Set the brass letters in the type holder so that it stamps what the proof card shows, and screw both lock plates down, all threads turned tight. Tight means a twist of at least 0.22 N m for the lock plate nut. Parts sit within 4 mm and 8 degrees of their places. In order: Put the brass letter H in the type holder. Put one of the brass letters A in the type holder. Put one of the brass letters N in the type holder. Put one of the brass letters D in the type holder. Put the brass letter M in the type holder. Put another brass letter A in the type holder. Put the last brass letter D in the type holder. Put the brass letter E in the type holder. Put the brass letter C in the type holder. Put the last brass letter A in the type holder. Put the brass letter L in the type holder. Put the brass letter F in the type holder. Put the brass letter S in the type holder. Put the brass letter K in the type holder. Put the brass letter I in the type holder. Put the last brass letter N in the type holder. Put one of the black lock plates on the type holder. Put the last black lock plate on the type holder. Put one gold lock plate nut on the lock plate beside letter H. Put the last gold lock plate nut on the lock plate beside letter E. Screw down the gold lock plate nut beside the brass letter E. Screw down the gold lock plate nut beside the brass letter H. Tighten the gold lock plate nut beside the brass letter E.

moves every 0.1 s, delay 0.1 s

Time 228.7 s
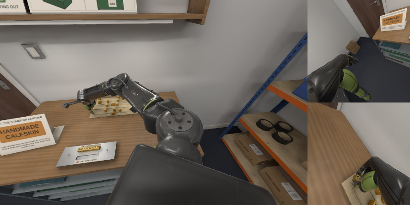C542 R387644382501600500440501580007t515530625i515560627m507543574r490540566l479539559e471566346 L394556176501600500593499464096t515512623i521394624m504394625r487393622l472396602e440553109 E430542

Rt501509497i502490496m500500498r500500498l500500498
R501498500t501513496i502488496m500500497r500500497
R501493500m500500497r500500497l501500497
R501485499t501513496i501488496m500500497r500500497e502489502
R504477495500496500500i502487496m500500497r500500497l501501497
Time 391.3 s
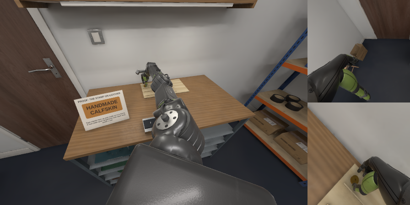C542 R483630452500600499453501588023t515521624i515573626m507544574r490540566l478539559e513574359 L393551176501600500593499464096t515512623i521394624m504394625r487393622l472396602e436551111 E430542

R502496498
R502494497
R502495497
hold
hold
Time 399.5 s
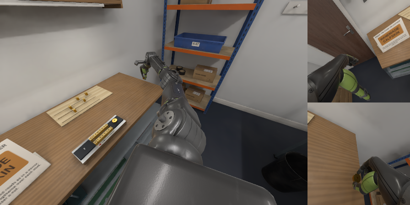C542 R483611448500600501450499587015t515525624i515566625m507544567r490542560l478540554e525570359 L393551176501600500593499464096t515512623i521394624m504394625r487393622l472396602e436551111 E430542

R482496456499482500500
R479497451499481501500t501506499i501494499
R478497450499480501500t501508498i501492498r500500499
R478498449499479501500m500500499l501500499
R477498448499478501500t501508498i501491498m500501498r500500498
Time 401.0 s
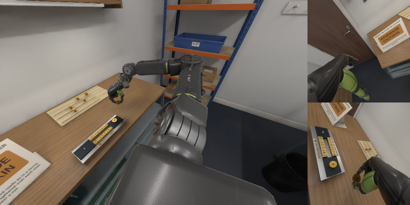C542 R446609366499600500401499484015t516525624i515565626m507544565r490543558l478541552e542551356 L393551176501600500593499464096t515512623i521394624m504394625r487393622l472396602e436551111 E430542

R476499445500477500500r500499502l501499502
R477499446500477500500m500500502
R477499447499478500500
R478499449499479500500
R479500451500480500500
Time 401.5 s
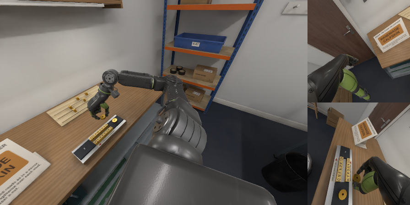C542 R432610336500600499417499444015t515525624i515565626m507544567r490541560l479540554e523577358 L393551176501600500593499464096t515512623i521394624m504394625r487393622l472396602e436551111 E430542

R481501455500481500500
R482501458500482500500
R484501461500484500500
R486503464500485501500
R489507473499489501500
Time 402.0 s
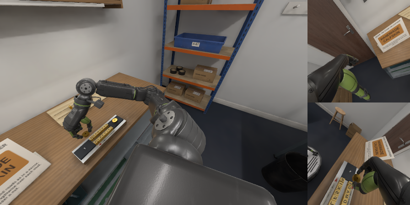C542 R422610312500600500442500418015t515525624i515565626m507544567r490541560l479540554e500588353 L393551176501600500593499464096t515512623i521394624m504394625r487393622l472396602e436551112 E430542

R493510482499493500500
R498509492
R500507498500499500500
hold
hold
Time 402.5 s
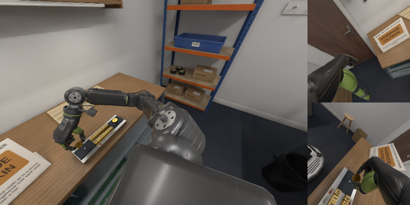C542 R418615304500600499453500412015t515525624i515565626m507544567r490541560l479540554e492592349 L393551176501600500593499464096t515512623i521394624m504394625r487393622l472396602e436551112 E430542

hold
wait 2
R502500501
R503500502
hold
hold
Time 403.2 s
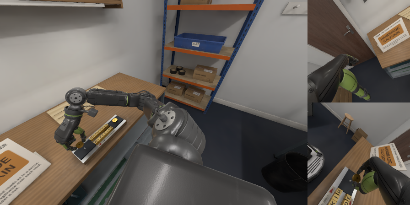C542 R418616304500600499453499412015t515525624i515565626m507544567r490541560l479540554e493592349 L393551176501600500593499464096t515512623i521394624m504394625r487393622l472396602e436551112 E430542

hold
R501503500
R502507501
R502511501501500500500
R502513502501500501500
R502511501
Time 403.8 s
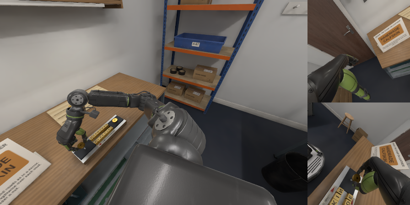C542 R418619305501600500453500412015t515525624i515565626m507544567r490541560l479540554e494593349 L393551176501600500593499464096t515512623i521394624m504394625r487393622l472396602e436551112 E430542

R502507501
hold
Rt501506499
hold
hold
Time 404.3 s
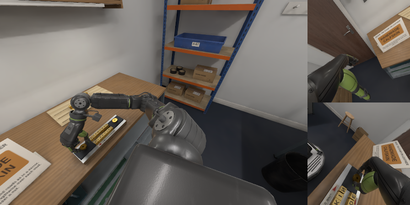C542 R419623305500600500453500412015t515525624i515565626m507544567r490541560l479540554e496595349 L393551176501600500593499464096t515512623i521394624m504394625r487393622l472396602e436551112 E430542

Re501493504
Re501482509
Re502475512
Re502474512
R501499500500500500500e501475510
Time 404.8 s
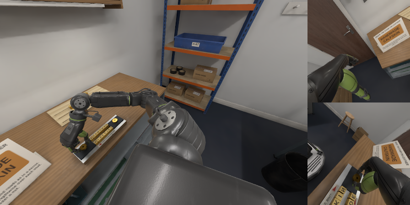C542 R419623305500600500453500412015t516525624i515565626m507544567r490541560l479540554e496588352 L393552176501600500593499464096t515512623i521394624m504394625r487393622l472396602e436551112 E430542

Re499476508
Re499476507
Re499477506
Re499477505
Re498477504
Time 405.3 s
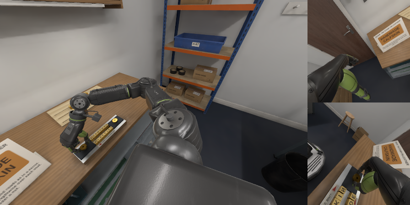C542 R419623305500600500453500412015t516525624i515565626m507544567r490541560l479540554e496575356 L393551176501600500593499464096t515512623i521394624m504394625r487393622l472396602e436551112 E430542

Re498478503
Re497478502
Re496478501
Re498479501
Re495480500
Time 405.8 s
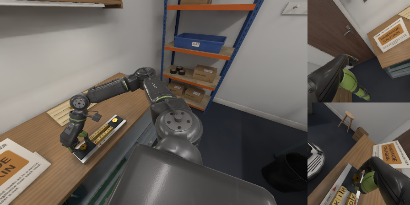C542 R419623305500600500453500412015t516525624i515565626m507544567r490541560l479540554e495562358 L393551176501600500593499464096t515512623i521394624m504394625r487393622l472396602e436551112 E430542

Re495479499 Le500501500
R501499501
hold
hold
R501499500
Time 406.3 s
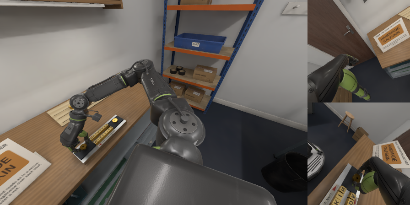C542 R419623305500600500453500412015t516525624i515565626m507544567r490541560l479540554e493555358 L393551176501600500593499464096t515512623i521394624m504394625r487393622l472396602e436551112 E430542

R502500498499500499500
R502502498499500498500
R501503499
R501503500
R501503500e500499500
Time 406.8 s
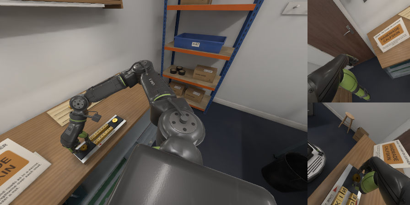C542 R419624304502600499453500412015t516525624i515565626m507544567r490541560l479540554e492556357 L393552176501600500593499464096t515512623i521394624m504394625r487393622l472396602e436551112 E430542

R501502500e500498500
R501501500e500498500
hold
R501500500
hold
R501500500500504500500t500507499i500493498
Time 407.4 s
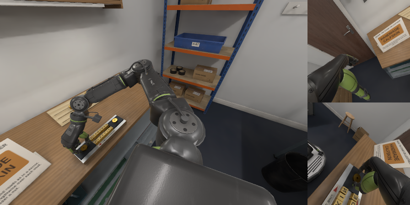C542 R419625304502600499453500412015t516525625i515565626m507544567r490541560l479540554e492555357 L393551176501600500593499464096t515512623i521394624m504394625r487393622l472396602e436551112 E430542

R501500500502512501500t501508498m500500499r500500499
R500500500503519501500l500501499e506486501
R500500501502523501500i501493498r500501499
R500499501501526500500t500505499i500495499
R500499501500527500500i501495499e501482498
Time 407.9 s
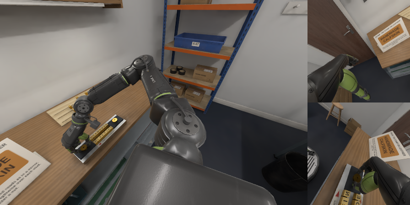C542 R419625304501600502432502426014t516526624i515565626m507544567r490542559l479541553e494550358 L393551176501600500593499464096t515512623i521394624m504394625r487393622l472396602e435551112 E430542

R501500501500527500500m499500501r500499501l500499501
R501500500500527500500
R501500500500527500500
R501500501500529501500
R500499501500536501500t502505499i500493498
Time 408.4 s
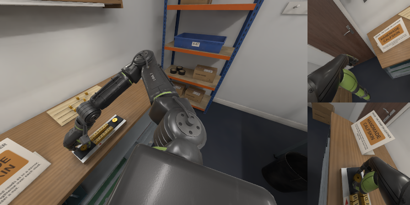C542 R419625304502600502405502468014t515526624i515565626m506544567r490541560l478540554e495547357 L393551176501600500593499464096t515512623i521394624m504394625r487393622l472396602e436551112 E430542

R500499501500543500500i500492498e478509494
R500500501500548500500t502506499m500500499r500501499
R500500502501550501500i501491498l500501499e458506481
R501499502501551500500t501507499m500500498r500501498
R501499502500552500500l500501498
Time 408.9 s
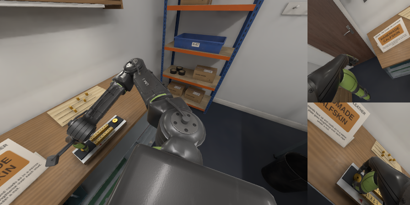C542 R418625305501600501412500547013t516526624i515565626m506544567r490542559l478540554e482553353 L393552176501600500593499464096t515512623i521394624m504394625r487393622l472396602e436552112 E430542

R502500501501552500500e460509473
R503500501501550500500e464505473 Le501499499
R503499501501542499500e473496477
R502500501500531499500e481488482
R503500500500518500500
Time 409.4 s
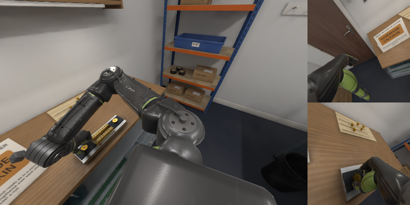C542 R419626305501600501483499599013t516527624i515565626m506544565r490542558l478541552e463556340 L393552176501600500593499464096t515512623i521394624m504394625r487393622l472396602e437552112 E430542

R503499500500507500500e495496494
hold
hold
R502499500499495500500t499505499i501493498m500500499
R503499499499490500500t499502499i500497499
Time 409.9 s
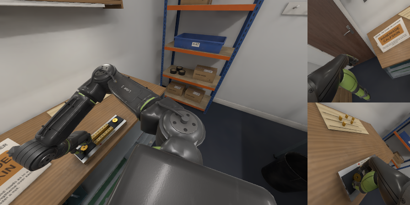C542 R419625305501600501500499600013t517527624i515565626m506544565r490542558l478541552e460552337 L394552176501600500593499464096t515512623i521394624m504394625r487393622l472396602e436552112 E430542

R503499499499483500500t500499500i500501500m500500501
R502499500499474500500t500497500i500502500m500500501
R502498500500465501500t500495500i500504500e519490516
R501498500500457501500t499494500i500506499m500500502r500499502l500500502
R501499501500453500500t499497500i500505499r500498503e533491523
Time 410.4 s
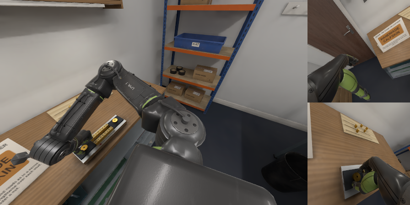C542 R419625305501600500462500592018t517524624i515569626m506544565r490542558l478541552e466550342 L393551176501600500593499464096t515512623i521394624m504394625r487393622l472396602e436552112 E430542

R501499501500451500500t499499500m500500506r500497504l501498504
R501499501499449500500t499500500i500499500m500500506r500498503l500499503e544494524
R501499501499450500500m500500505r500500502
R501499501499451501500r500500502l500500502e538493515
R501499501499453501500m500500502r500500502
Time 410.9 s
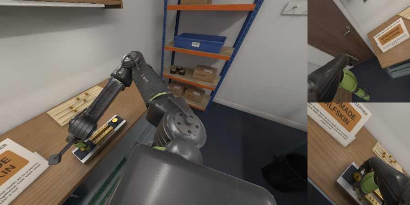C542 R419625305502600501403502525023t515521624i515573625m506544572r490539562l478540556e486546354 L393551176501600500593499464096t515512623i521394624m504394625r487393622l472396602e436552112 E430542

R500499501500461501500r500500502e516492504
R499499501500471501500l501500501e508498502
R499499501499483500500r500501501
Rr500501501l500500501
Rl500499501
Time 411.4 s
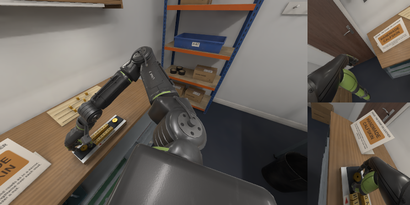C542 R419626305501600501407502463022t515521624i515572625m506544574r490540565l479540558e494542356 L393551176501600500593499464096t515512623i521394624m504394625r487393622l472396602e436552112 E430542

R501499500
Rt500503500i500497500
R501499500500501501500t500505500i500496500e503506502
R501499500500502501500i500496500e504509503
R501499501499503500500t500504500i500496500e503509502
R501499501499504500500t500504500i500496500e503508502
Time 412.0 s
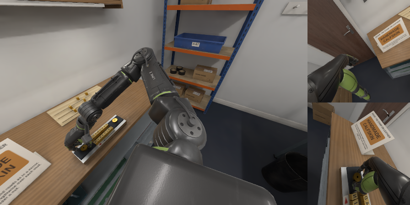C542 R419625305501600501407501463017t515525624i515569625m506544574r490540566l479539559e495544357 L393551176501600500593499464096t515512623i521394624m504394625r487393622l472396602e436552112 E430542

R501499500500506500500t500501500i500501500e501507501
R501499500500510500500t500504499i501495499m500500499
R501500500500519500500t500509498i501490498m500500497r500500497l500501498
R501500500500529500500t500511497i501487497l501500497
R501499500500538500500t501511497m500500497r500500497l501501497
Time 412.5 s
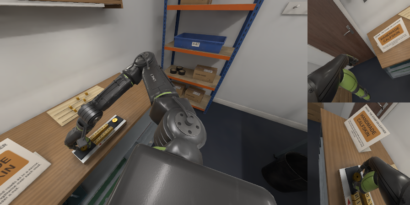C542 R419625305501600500402501482013t515528624i516567625m506544573r490540565l479539559e495548358 L393551176501600500593499464096t515512623i521394624m504394625r487393622l472396602e436552112 E430542

R501499500500545500500t503511497i502488497m500500497r500500497l501501498e470507490
R501499500501547500500t503511497m500500497l500500498
R501499500501547500500m500500497r500500497l500500498e458504481
R501499500500548500500m500500497l500500498
R501499500500548500500i500488496m500500497r499500497l500501498e460501475
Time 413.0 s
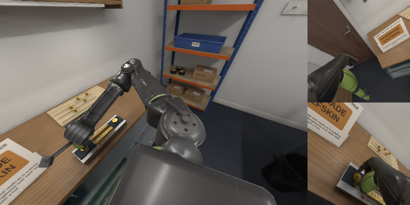C542 R419626305500600500419500559012t514529624i517567625m506544568r491540560l479540555e479553352 L393552176501600500593499464096t515512623i521394624m504394625r487393622l472396602e436552112 E430542

R501499500500547499500
R501499500501547499500t503512497m500500497r500501498l500501498e468506474
R502499499500547499500e471493473
R502498499500547499500e474478472
R501498500500539499500i502488497m500501499r499501499l500501499e481480477
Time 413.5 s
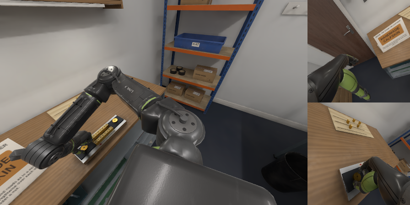C542 R419626305500600500495500600012t515529624i515567625m506544564r490541557l478541552e461554339 L393552176501600500593499464096t515512623i521394624m504394625r487393622l472396602e436552112 E430542

R501498500500529500500e488488484
R501498500500517500500
R501498500500506500500t502511497r500502499
hold
hold
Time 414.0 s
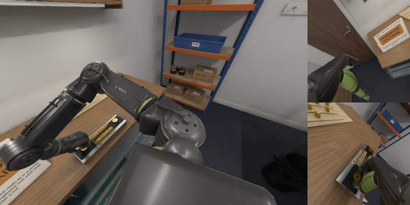C542 R419625305501600500540499592012t515529624i515567625m506545563r490542556l478542551e455548332 L394551176501600500593499464096t515512623i521394624m504394625r487393622l472396602e436552112 E430542

R501498501500496500500t501509497i501489497e500495499
R502498501500490501500t500504499i500496499
R502498501500482501500t500499500i500501500
R501497501500473500500t500498500i501503500
R501498501500463500500t499496500i501504500
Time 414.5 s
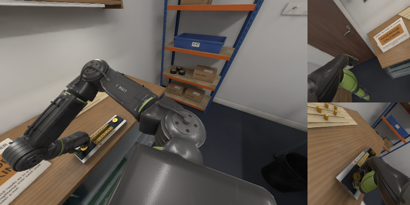C542 R419625305500600500526500597014t517528624i515568625m506545563r490543556l478542551e457546333 L393552176501600500593499464096t515512623i521394624m504394625r487393622l472396602e436552112 E430542

R502499501500455500500e517487515
R501499501500451500500t500497500i500501500m500500501r500499501
R501499501500448500500t499498500m500499505r500498503l500499501e531489526
R502500501499446500500t499498500i499500500m500498507r500498507l501498505e540501531
R502500500499446500500m500498507r500500505l501498506e549513537
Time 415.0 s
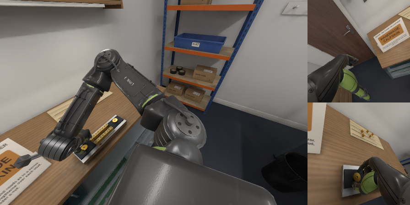C542 R419625305501600501445500583020t516523624i516571625m506544564r490542557l478542551e467540342 L393552176501600500593499464096t515512623i521394624m504394625r487393622l472396602e436552112 E430542

R501500501499447500500m500500506r500499503
R500499502499449501500i500501500m500501504r500500502l500500503
R500499501499457501500m500500502r500500502l500500502e536507516
R500499501499470501500m500500502r500500502e524511510
R500500501499484501500r500500502
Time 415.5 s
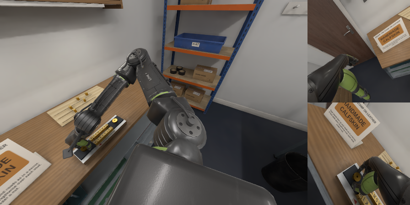C542 R419625305501600501400501503021t515522624i515572625m506543573r490541563l478540558e490545356 L393552176501600500593499464096t515512623i521394624m504394625r487393622l472396602e436552112 E430542

Rl500499501
Rr500500502
Rr500499501
Rt500504500i500496500
R501499501500501500500
R501499501500503500500i500496500
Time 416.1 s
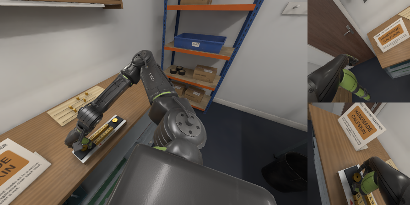C542 R419625305501600500401501489020t515523624i515572625m506543574r490540566l478539559e494546357 L393551176501600500593499464096t515512623i521394624m504394625r487393622l472396602e436552112 E430542

R501500500500504500500t500503500i500496500
R501500500500504500500i500496500
R501499500500507500500t500503500i500501500
R501499500500512500500t500501500i500497499
R501499500500522500500t501506499i501491498m500500498r500500498l501500499
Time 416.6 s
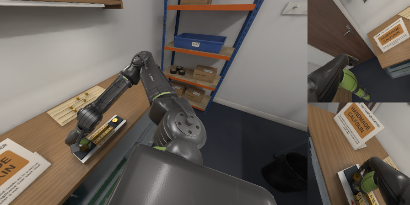C542 R419626305501600500400501497014t515527624i515569626m507543574r490540566l478539559e493547357 L393551176501600500593499464096t515512623i521394624m504394625r487393622l472396602e436552112 E430542

R501499500500533500500t502510497i502487497m500500497r500500497l501501497
R501500499500541500500t502509498i501490498m500500497r500500497e466504486
R501499498500547500500t503510497i501490497m500500497r500500497l501500497
R501499498501549499500t504512497i501489497m500500497r500500497l500500498
R500499499501549499500i501488497m500500497r500500497l500500498e458507474
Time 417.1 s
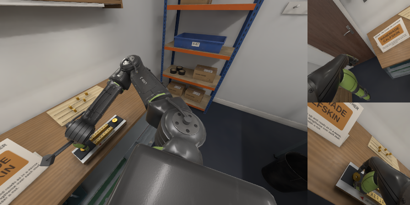C542 R419625305500600499418501558013t513527624i515566625m507543571r490540562l479540556e479550351 L393551176501600500593499464096t515512623i521394624m504394625r487393622l472396602e436552112 E430542

R500499499501549500500t504512497m500500497r500500497l500501498
R500499499501550500500m500500497r500501497l500501498e469510476
R500499499500550500500i502489497m500500497l500501498e471498473
R500499499500547500500e475482473
R500499500500539500500t505512497m500501497r500501498l500501498e482481478
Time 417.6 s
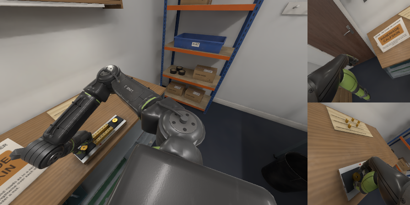C542 R419626305500600500497500600012t513528624i515566625m507543566r490541558l478541553e461554338 L393552176501600500593499464096t515512623i521394624m504394625r487393622l472396602e436552112 E430542

R500499500500528500500e489488485
R500499500500515500500
Rm500501499r499502499
R500499501499501500500
hold
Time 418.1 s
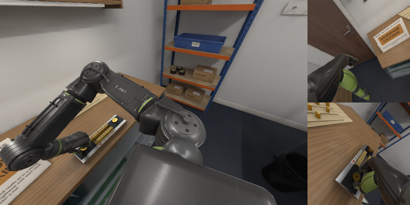C542 R419625305500600501539499592013t515528624i515566625m507545563r490542556l478542551e455548332 L393551176501600500593499464096t515512623i521394624m504394625r487393622l472396602e436552112 E430542

Rt503509498i501491498
R499498501500496500500t501503499i500497499
R499498501500490500500t500499500i500501500r500499500
R500498501500482500500t500497500i500503500
R500498501499473500500t500496500i500503500e507489506
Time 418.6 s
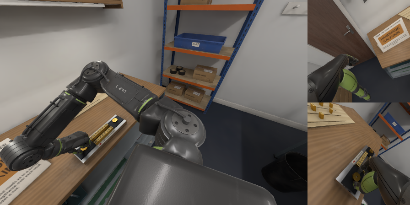C542 R419625305501600501533499594015t514527624i515568625m507545563r490543556l478542551e456547332 L393551176501600500593499464096t515512623i521394624m504394625r487393622l472396602e436552112 E430542

R501499501499463500500t500497500
R501499501500455501500t500498500m500499503r500499502l500499501
R501499501500451501500t500498500i500501500m500499506r500499506l501497503e523488520
R502499501500448500500r500500505l501498505
R502499501500447500500m500500506r500499503
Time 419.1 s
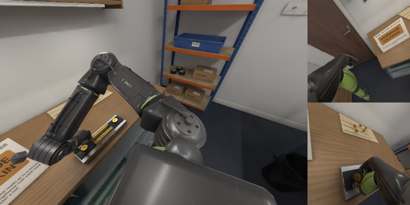C542 R419625305500600500462500593020t514523624i515571625m507544566r490541558l478540552e464542339 L393551176501600500593499464096t515512623i521394624m504394625r487393622l472396602e436552112 E430542

R501499500499446500500m499500506r500500502l500500502e548512535
R501499501499446500500i501501500m500499504r500500502l500500502
R501500502500448501500t501499501m500500502r500500502
R501499501499458501500m500500501r500500502e536508516
R500499501499470501500m500500501r500500502l501500502e524511510
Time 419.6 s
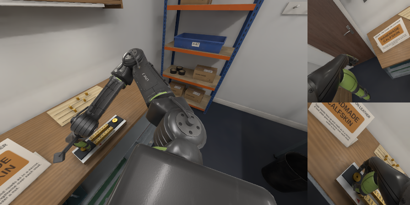C542 R419625305501600501401501517022t514522624i515572625m507543573r490541563l478539557e487544354 L393551176501600500593499464096t515512623i521394624m504394625r487393622l472396602e436552112 E430542

R500500501499484500500i499500500r500500502
Rl500500502
Rr500499501l500500501
hold
Rt500506500i500496500
